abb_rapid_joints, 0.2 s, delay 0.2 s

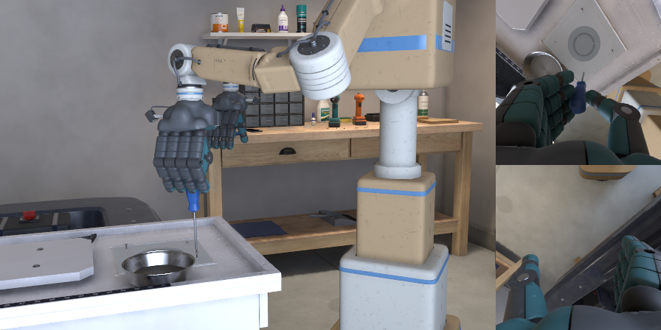R joints 51 12 46 14 -95 -84, 661 -242 187, 0 0 -100, 0 100 0, 156, tips 0 -96 181, 43 93 184, 14 93 184, -14 93 184, -43 93 184. L joints -4 53 108 49 -99 107, 351 496 187, -3 7 -100, 7 -99 -8, 19, tips 0 27 179, 43 -19 184, 14 -19 184, -14 -19 184, -43 -18 184. Torso joints 687. Camera -326 1503 415, 46 -87 -16, -89 -47 -2
T_ROB_R: MoveAbsJ [50.7,11.8,45.8,13.7,-95.0,-84.4], vmax, fine, tool0;
T_ROB_R: g_MoveTo 156.4;
T_ROB_R: Set_thumb [0.0,-95.8,180.6];
T_ROB_R: Set_index [42.7,92.9,183.7];
T_ROB_R: Set_middle [14.2,92.9,183.7];
T_ROB_R: Set_ring [-14.2,92.9,183.7];
T_ROB_R: Set_little [-42.7,92.9,183.7];
T_ROB_L: MoveAbsJ [-4.0,52.7,107.8,49.2,-99.2,106.7], vmax, fine, tool0;
T_ROB_L: g_MoveTo 19.3;
T_ROB_L: Set_thumb [0.0,26.5,178.6];
T_ROB_L: Set_index [42.7,-18.5,183.5];
T_ROB_L: Set_middle [14.2,-18.5,183.5];
T_ROB_L: Set_ring [-14.2,-18.6,183.6];
T_ROB_L: Set_little [-42.7,-18.5,183.5];
Set_torso [686.6];

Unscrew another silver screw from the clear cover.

T_ROB_R: MoveAbsJ [50.8,11.8,45.7,13.7,-95.0,-84.4], vmax, fine, tool0;
T_ROB_L: MoveAbsJ [-3.4,52.9,105.3,52.1,-99.9,150.4], vmax, fine, tool0;
T_ROB_L: g_MoveTo 4.5;
T_ROB_L: Set_thumb [0.0,5.6,171.2];
T_ROB_L: Set_index [42.7,-8.5,180.0];
T_ROB_L: Set_middle [14.2,-8.7,180.1];
T_ROB_L: Set_ring [-14.2,-8.8,180.2];
T_ROB_L: Set_little [-42.7,-8.9,180.2];
